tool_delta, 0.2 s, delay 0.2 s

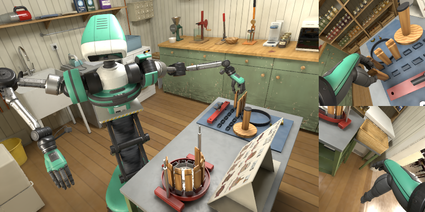R -490 672 595, 0 100 -1, 63 0 -77, 96, tips 15 -12 123, 21 105 125, 4 106 125, -12 107 122, -28 104 102. L 489 664 1232, -1 100 0, -77 0 64, 16, tips 15 -31 125, 24 -62 126, 7 -62 126, -10 -40 66, -21 -39 59. Base. Camera 808, -5 50 86, 99 10 0

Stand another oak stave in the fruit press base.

R500500500t500500500i500501500m500500500r500500500l500500500 L500500511500500500484t500496500i500507500m500505499r500500500l500500500 B500500500
